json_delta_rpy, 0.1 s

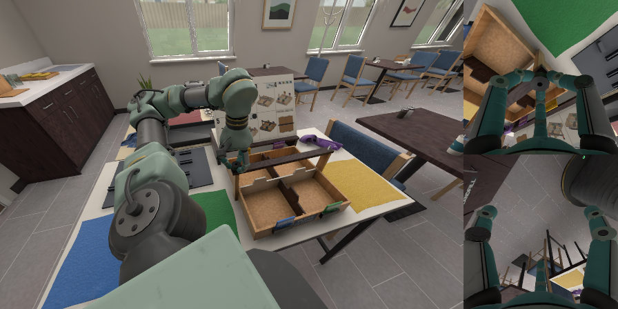R 335 -406 241, 0 0 -100, 0 100 0, 142, tips 0 -82 147, 71 41 147, -71 41 147. L 276 380 184, -1 0 -100, -89 46 0, 24, tips 0 20 145, 18 -11 145, -17 -10 145. Base. Head 58 40. Camera 69 72 542, 40 65 -64, 85 -53 0

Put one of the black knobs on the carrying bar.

{"left": {"grip": 0.07}}
